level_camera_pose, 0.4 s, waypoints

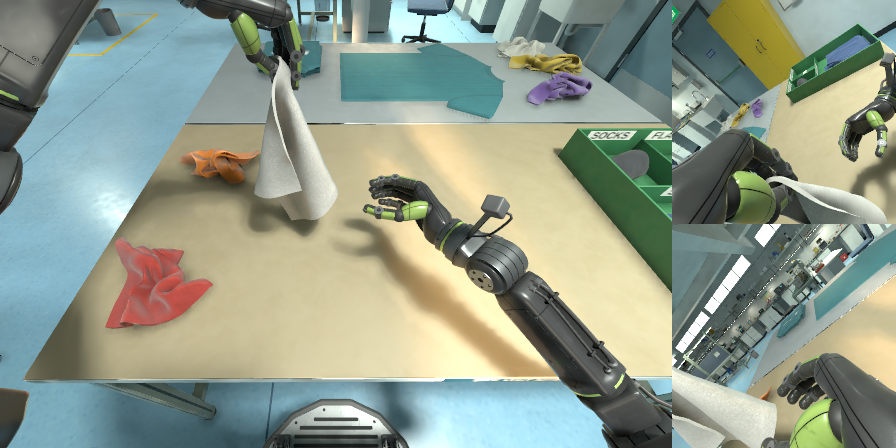R 69 362 368, -96 11 24, 24 0 97, 45, tips 15 17 124, 21 77 125, 4 77 125, -12 78 121, -28 79 109. L -77 183 427, 19 98 7, -91 20 -35, 0, tips 17 -50 121, 23 -59 127, 3 -53 124, -13 -50 122, -27 -52 109. Base. Head 0 50. Camera 1335, 0 77 64, 100 0 0
R517591342404511524524500597045t500500500i500500500m500500500r500500500l500500500 L481546357519598507409520465000t500500500i500500500m500500500r500500500l500500500 B500500500 E500500

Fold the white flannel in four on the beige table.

R517591342404509526526501597045i500501500l500501500 L481546357519598506408520466001t503474484i496523490m502508496
